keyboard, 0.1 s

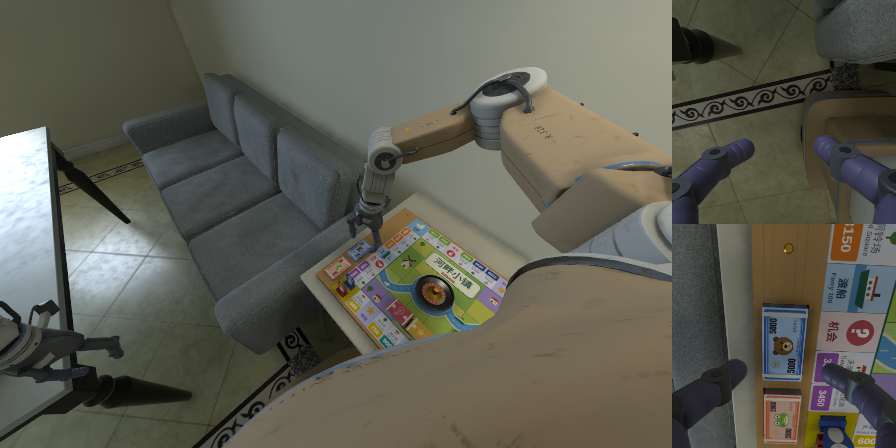R 80 566 391, -7 100 -6, 65 0 -76, 54, tips 0 -35 146, 0 35 146. L -482 532 69, 0 100 0, 87 0 50, 43, tips 0 30 146, 0 -30 147. Base. Camera 638, 0 78 63, 100 0 0

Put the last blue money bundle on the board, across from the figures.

R> r10 x1
